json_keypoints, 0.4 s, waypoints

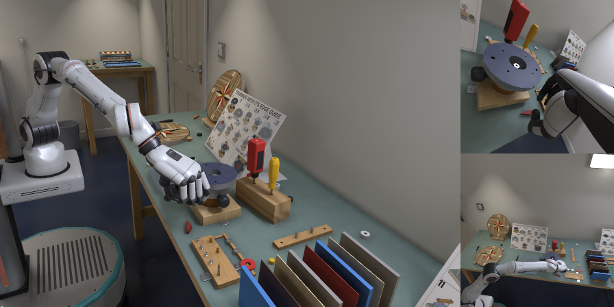R 426 -675 896, 6 -5 -100, 73 -68 8, 13, tips 24 43 155, 25 91 157, 9 62 105, -14 57 94, -30 55 84. Base. Camera 141 -1448 1434, 44 80 -41, 89 -46 4
{"arm": {"points": [419.8, -668.6, 1015.2, 414.6, -664.0, 894.3, 438.2, -686.2, 896.8], "thumb": [24.0, 42.6, 154.6], "index": [24.7, 90.9, 156.6], "middle": [9.1, 62.0, 105.1], "ring": [-14.0, 57.3, 93.6], "little": [-30.2, 55.3, 84.5]}, "base": [0.0, 0.0, 0.000]}

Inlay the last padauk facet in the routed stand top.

{"arm": {"points": [419.2, -673.9, 965.6, 415.0, -669.9, 844.7, 438.6, -691.9, 847.5], "thumb": [24.0, 41.8, 154.6], "index": [24.7, 90.7, 156.5], "middle": [9.1, 62.1, 105.3], "little": [-29.9, 55.4, 84.1]}, "base": [0.1, -0.1, 0.000]}
